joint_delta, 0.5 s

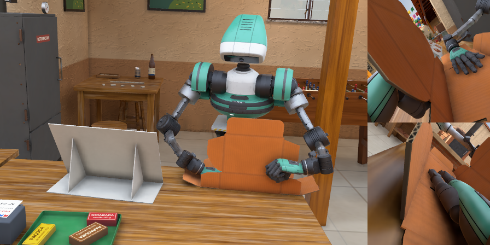R joints 42 26 -50 77 101 -66 -84, 449 8 728, -6 39 -92, -18 90 40, 31, tips 55 104 75, 27 144 95, 4 155 100, -18 145 97, -40 122 86. L joints 37 34 -13 70 110 -85 -78, 533 203 847, 3 -61 -79, -20 77 -60, 0, tips 18 -40 106, 19 -51 107, 6 -43 68, -10 -41 61, -22 -40 55. Torso joints 220. Base. Camera 2045 276 1461, -93 -27 -26, -29 96 4

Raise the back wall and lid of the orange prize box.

R511499476498460508528485t503497502i500490510m500488512r500491509l501499501 L418561480674423529514500t501493497i501506497m500500497r499500497l501499498 T499 B500500500
